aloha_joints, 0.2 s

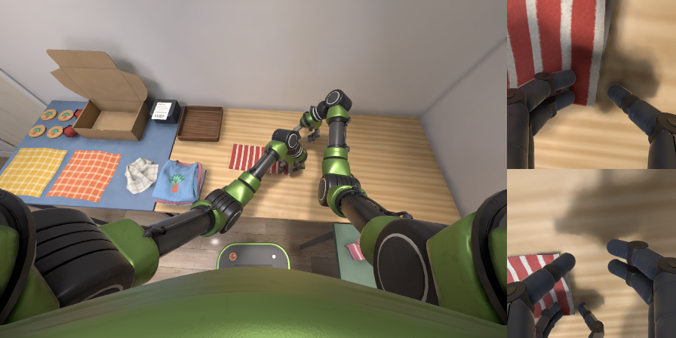R joints 10 30 71 41 -100 95, 646 -245 83, 0 0 -100, -12 -99 0, 31, tips 0 -25 145, 12 23 146, -12 24 147. L joints -38 27 66 31 -75 119, 507 -171 21, 0 7 -100, -10 -99 -7, 32, tips 0 25 145, 12 -24 146, -12 -24 147. Torso joints 643. Base. Head 0 63. Camera 98 -2 829, 45 0 -89, 0 -100 0
[-0.663, 0.470, 1.160, 0.544, -1.307, 2.073, 0.25, 0.000, 0.025, 0.145, 0.012, -0.024, 0.146, -0.012, -0.024, 0.147, 0.166, 0.520, 1.247, 0.708, -1.748, 1.662, 0.25, 0.000, -0.025, 0.145, 0.012, 0.023, 0.146, -0.012, 0.024, 0.147, 0.643, 0.000, 0.000, 0.000, 0.001, 1.099]

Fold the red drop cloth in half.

[-0.661, 0.469, 1.149, 0.546, -1.298, 2.065, 0.25, 0.000, 0.025, 0.145, 0.012, -0.024, 0.146, -0.012, -0.024, 0.147, 0.166, 0.520, 1.247, 0.707, -1.748, 1.662, 0.25, 0.000, -0.025, 0.145, 0.012, 0.024, 0.147, -0.012, 0.024, 0.147, 0.643, 0.000, 0.000, 0.000, 0.001, 1.099]
